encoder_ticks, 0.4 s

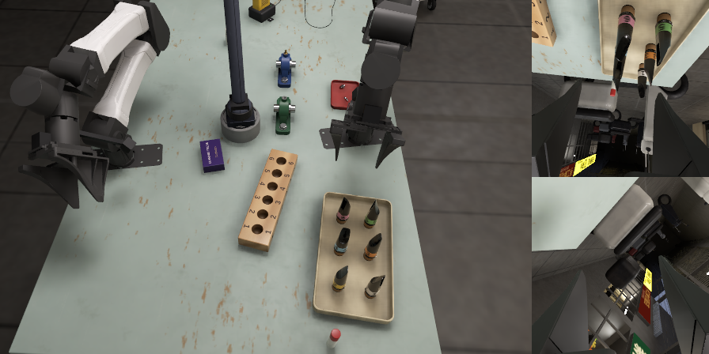R joints -26 -68 155 32 66 26, 271 -307 137, 90 1 -43, 26 79 56, 75. L joints 26 -36 124 55 93 4, 259 210 164, 56 -22 -80, 35 94 0, 75. Camera 722 -33 771, -59 8 -81, 13 99 1
1754,1273,3810,2407,2804,2345,75,2341,1638,3462,2675,3104,2096,75

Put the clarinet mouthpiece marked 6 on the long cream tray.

1754,1273,3810,2407,2804,2345,75,2341,1636,3457,2683,3104,2096,75
